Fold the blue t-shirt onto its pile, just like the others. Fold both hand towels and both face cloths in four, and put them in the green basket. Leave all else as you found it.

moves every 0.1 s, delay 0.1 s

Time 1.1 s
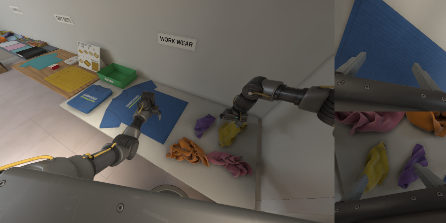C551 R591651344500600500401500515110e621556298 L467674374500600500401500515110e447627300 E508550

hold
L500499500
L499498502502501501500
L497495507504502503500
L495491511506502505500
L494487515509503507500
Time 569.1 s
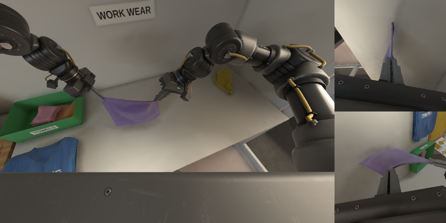C556 R486595329436577498429439465002e590553325 L424597329531595500500500600003e356528289 E500556

hold
hold
hold
hold
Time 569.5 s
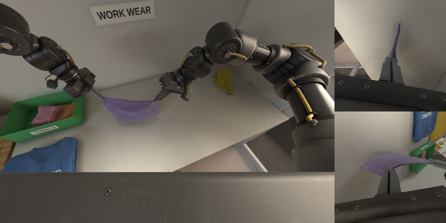C556 R486595329436577497429439465002e590553325 L424597329531595500500500600003e356528289 E500556

hold
hold
hold
hold
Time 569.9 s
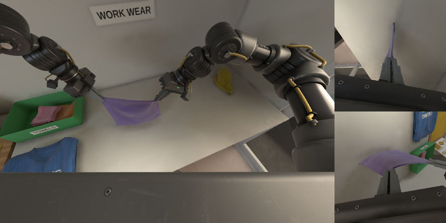C556 R486595329436577497429439465002e590553325 L424597329531595500500500600003e356528289 E500556

hold
hold
hold
hold
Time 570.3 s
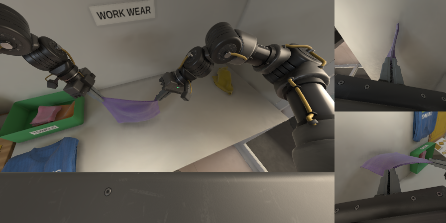C556 R486595329436577497429439465002e590553325 L424597329531595500500500600003e356528289 E500556

hold
hold
hold
hold
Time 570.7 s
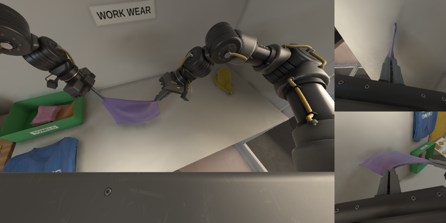C556 R486595329436577497429439465002e590553325 L424597329531595500500500600003e356528289 E500556

hold
hold
hold
hold
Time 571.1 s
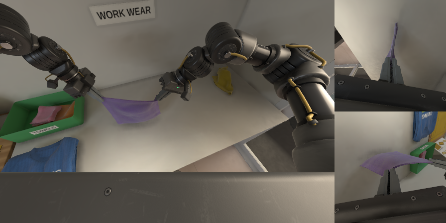C556 R486595329436577497429439465002e590553325 L424597329531595500500500600003e356528289 E500556

hold
R500502503500501500500 L500501503
R500505506499502500500 L500503507
R501507511498503500500 L500506512e504499506
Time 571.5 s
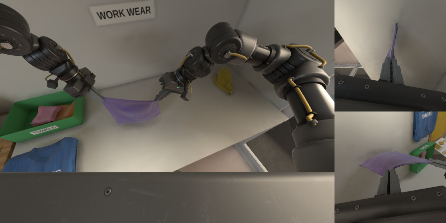C556 R486596330436577498428439466002e590553326 L424598330531595500500500600003e356528290 E500556

R501508516497504500500 L500508516e506499508
R501508519496504500500 L500507518
R501507520496504500500 L500506519
R500505521497504500500 L500504521
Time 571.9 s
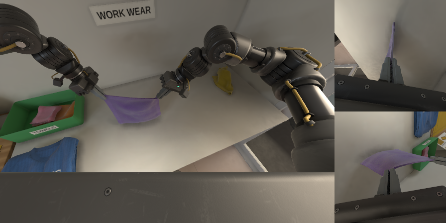C556 R486599336436577497427438473002e589556325 L423600336531595499500500600003e359528293 E500556

R500503522497504500500 L500503523
R500503523497504500500 L500503524
R500503524497505500500 L500504524
R500504524497505500500 L500504524
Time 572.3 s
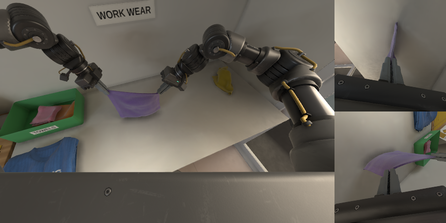C556 R486600346436576498425437480002e587556326 L423602346531595499500500600003e364528299 E500556

R500504524496505500500e493495502 L500504523
R500505523496504499500e490494503 L500505523
R500505523497504500500 L500506523
R500507522497505500500 L500507522
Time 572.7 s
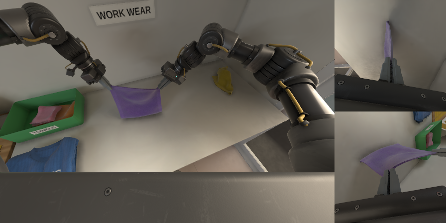C556 R486602356436577497424436488002e583554327 L423604356531595499500500600003e370529305 E500556

R500508522497505500500 L500508521e514500512
R500507518497504500500 L501507518
R500505512498503500500 L500505513
R500503506 L500503506
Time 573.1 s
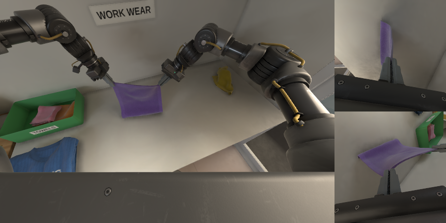C556 R486605364436576498424436496002e579555328 L424607364531595499500500600003e376529309 E500556

hold
hold
hold
hold
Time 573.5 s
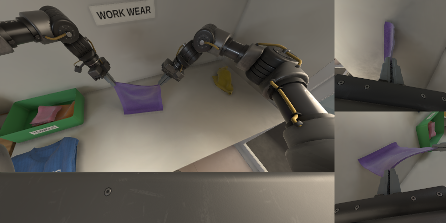C556 R486606365436577498424436497002e579555328 L423608365531595500500500600003e376530310 E500556

hold
hold
hold
hold
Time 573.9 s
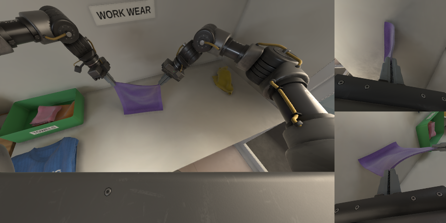C556 R486606365436577498424436497002e579555328 L423608365531595500500500600003e376530310 E500556

hold
hold
hold
hold
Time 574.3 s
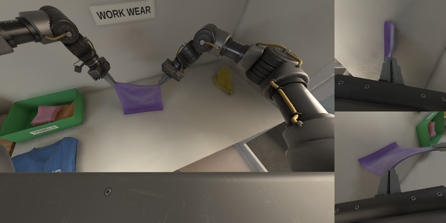C556 R486606365436577498424436497002e579555328 L423608365531595500500500600003e376530310 E500556

hold
hold
hold
hold
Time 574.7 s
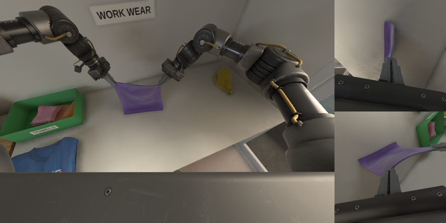C556 R486606365436577498424436497002e579555328 L423608365531595500500500600003e376530310 E500556

hold
hold
hold
hold
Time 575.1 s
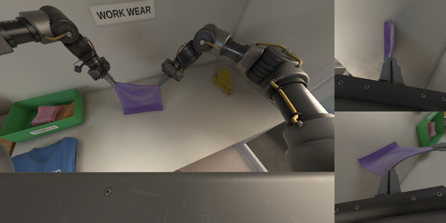C556 R486606365436577498424436497002e579555328 L423608365531595500500500600003e376530310 E500556

R499502504499501500500 L499502502500499500500
R499505508 L499505505501498500500
R498509513500502500500 L498509508501496500500
R497511516500503500500 L497511510501495500500
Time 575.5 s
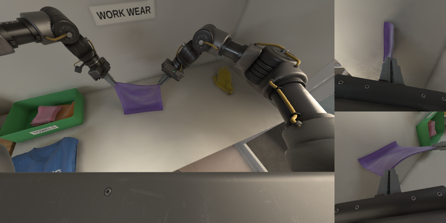C556 R486607367436577498424436498002e577556329 L423609367531595501498499600003e376531310 E500556

R496512517500503500500 L497513511502495500500
R497513518500503500500 L497513512502495500500
R497514517501503500500 L497513512502495500500
R498514517501503500500 L497513512502495500500
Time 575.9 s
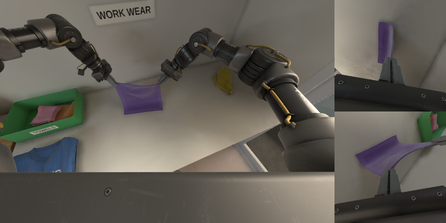C556 R484613375436576501424436501002e571558329 L422614372531595505491498600003e377535312 E500556

R498514517501504500500 L497514512502497501500
R498514517501504500500 L498514513502499501500
R498514517501503500500 L498514513502500500500
R498514517501503499500 L498515513503499500500
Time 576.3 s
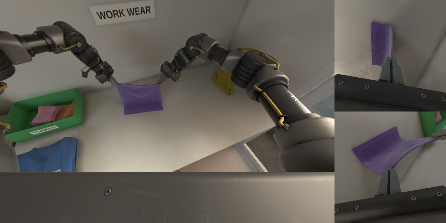C556 R483619382436576505424435504002e565560330 L421620377530595508488495599003e380539314 E500556

R498515516501503499500 L498515513
R497516514501503500500 L499516512502500500500
R498517514501504500500 L499517511502500500500
R499518513501505500500 L499518510502500501500
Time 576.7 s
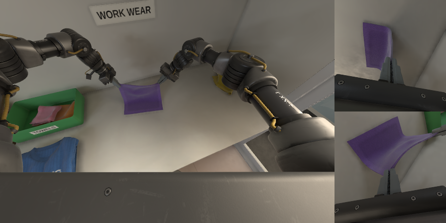C556 R482625388436577508424436506002e557562329 L420627382530595511488492599003e383544317 E500556

R499519512502505500500 L499518509502500501500
R499518510502505500500 L499518508502500500500
R500515508501504499500 L499515506
R499511506501503500500 L500511504
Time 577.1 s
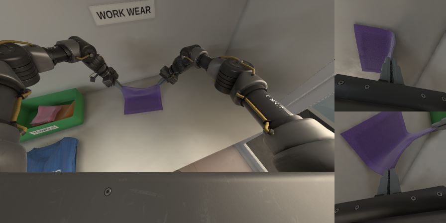C556 R482633393437577514424436510002e552566328 L420635386530595513488490599003e386549319 E500556

R499506503 L500506503
R500502500500501500500 L500502501
hold
L500499499501499500500
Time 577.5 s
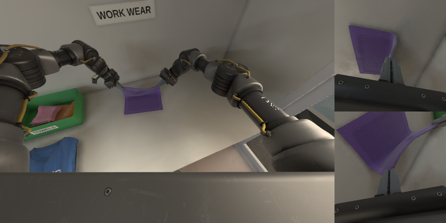C556 R481635394438577515424436512002e551567328 L420637387530595513488490599003e387550319 E500556

hold
hold
hold
R501500500
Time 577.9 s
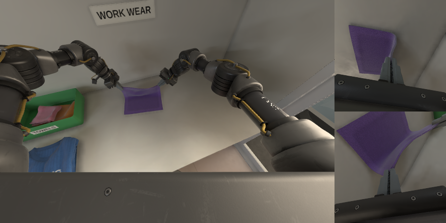C556 R481635394438577515424436512002e551567328 L420637387530594514487489599003e386550319 E500556

hold
hold
hold
hold
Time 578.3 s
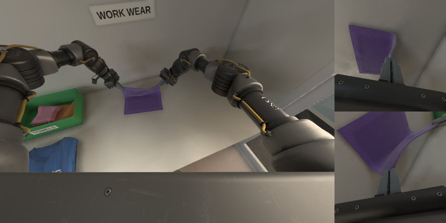C556 R482635394438577515424436512002e551567328 L420637387530594514487489599003e386550319 E500556

hold
hold
hold
hold
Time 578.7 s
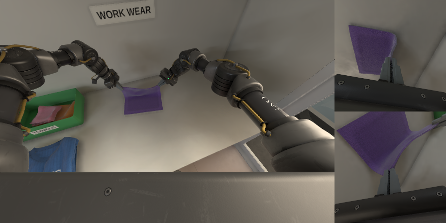C556 R482635394438577515424436512002e551567328 L420637387530594514487490599003e386550319 E500556

hold
R500502496500501500500 L500502496502500501500
R501504492500503500500 L500504492504500501500
R503507487500504500500 L500506486506499501500e476501485
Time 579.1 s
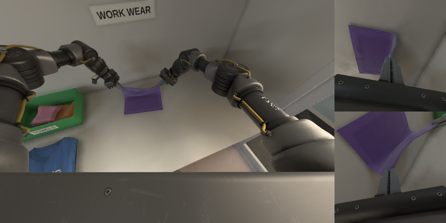C556 R481636393438577516424436512002e555569328 L420638386529594515487488598003e383550317 E500556

R502507484500505500500 L500507483508499501500e472501483
R502510481500506500500 L501509481510500501500
R503511481500506501500e528516495 L501511480510500501500
R503514480500505501500 L501512481510500501500
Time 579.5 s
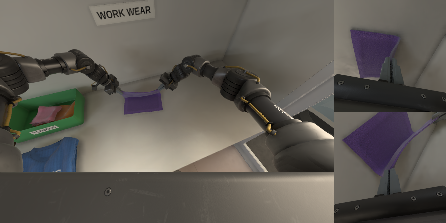C556 R482640387439577521425436518002e566576326 L420641379527593527487476596003e372552310 E500556

R503515480500505501500 L502513481510500501500
R503515481500505501500 L502514481511500501500
R503515482501505501500 L502514482511500501500
R503516482501505501500 L502515483511500501500
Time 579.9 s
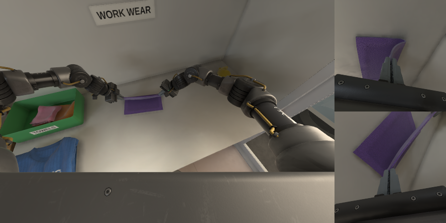C556 R484646379440576526428435523002e575584323 L420647371525588540487462592003e364557302 E500556

R502516483500505501500 L502516485510500501500
R503517485500505501500 L501517485510500501500
R502517486500505501500 L501516486510500501500
R502516487500505501500 L501515487510500501500
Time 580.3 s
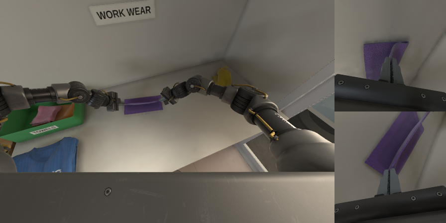C556 R485653372441575530430434528002e579591319 L421653364524582552488449585003e359565296 E500556

R501514489500504501500e505511493 L501513490509500501500
R501512492500504501500e504508494 L501511491507500501500
R501512493500503501500 L501510493505500501500
R502511494500502501500 L501509494504500501500
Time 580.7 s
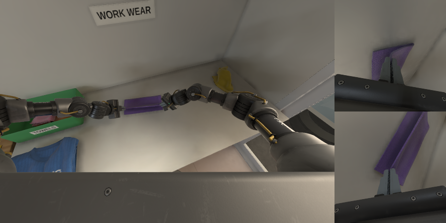C556 R485659368442574534433433532002e581596316 L422659360523576561489440579003e358571292 E500556

R501509495500502501500 L501508495504500501500
R501506496500502501500 L500506496503500500500
R500504498 L500504498502500500500
R500502499500501500500
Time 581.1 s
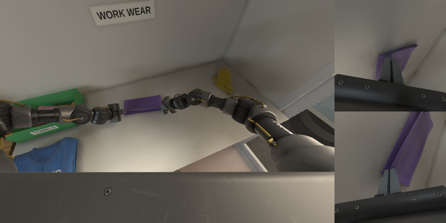C556 R485662366442573536435432534002e581599314 L422662358522573564489436576003e358574291 E500556

hold
hold
hold
R501499500500500500509 L500499499501500500510
R501498500500500500518 L500498499501500500518
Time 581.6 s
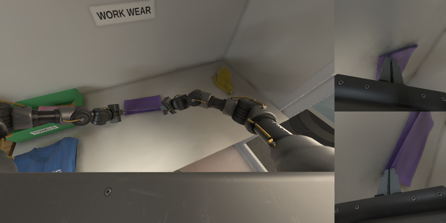C556 R485663366442573536435432534002e581599314 L422662358522573564489436576003e358574291 E500556

R502497499 L500498498
R502497498500500500512 L499497497
R505498497 L499497494
R507497496500500500503 L499497492499500500505e497495498
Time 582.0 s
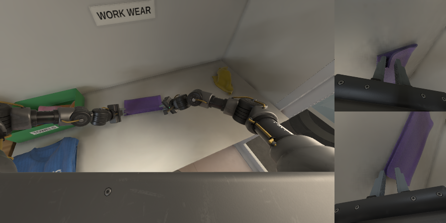C556 R486662365442573536435432534023e583598314 L421662357522573565489435576021e357574289 E500556

R509496494501499498500 L499496491497501501500e497491500
R509494494502497496503 L498493491496502503503e497488501
R508490495502495493500 L499490491494504504500
R508487495503494491503 L499487493492505505503
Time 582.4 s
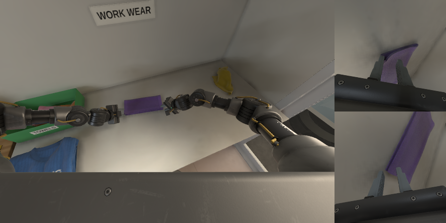C556 R490660363444575536431434531029e586596314 L421659353522576561493439579029e355569290 E500556

R509486495504492490500 L499487497492506506500
R512487495504490489500 L500487500493508507500
R515487495505489489500e505476510 L502487503493510507500
R518487494505488489504 L503486506494511508504
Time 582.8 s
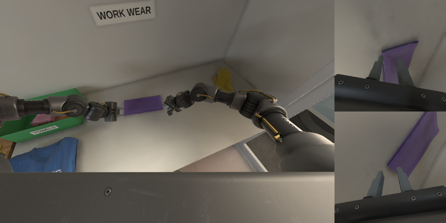C556 R494654361452581534419444518032e587587318 L421654352520584551506447585032e357561294 E500556

R520487494505488489500 L504487508494511508500
R521487494505488490500 L505487509494511508500
R523488495506488490500 L506488509494511508500
R524488496506487489504 L507489509494511507504
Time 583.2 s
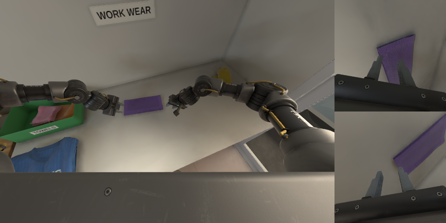C556 R503648358458585533410456499036e592579320 L422648356518590540525456586036e363554302 E500556

R524489498505487489500 L508492509494512507500
R523489500505488489500 L508494508495512507500
R523490501505488490500 L508497507495512507500e522489519
R523491502504487490500 L509499507495513507500e523489518
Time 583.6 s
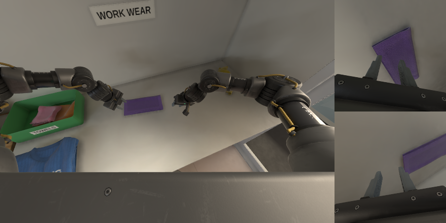C556 R512644358466588533406472479040e596572321 L426645359515594530544466583040e372549309 E500556

R524492503503487490500 L511500507495514506500e523493517
R524491504503486490503 L512500506495514506500e523495516
R525492505503486490500 L512500507495514505500e525493516
R526491506503486491500 L513500507495514505500e527493516
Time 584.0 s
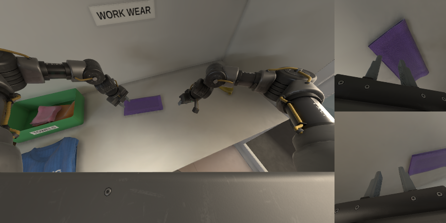C556 R523641359472591532410486460043e600565320 L430646362511597520563477575040e381547316 E500556

R527493506503486491500 L515500507495515506500e530495516
R529492506503486490500e511484497 L517500508495515506500
R529493507503487490500e509484497 L517501508495514505500
R529492508503487490500e510485496 L517500508495514505500
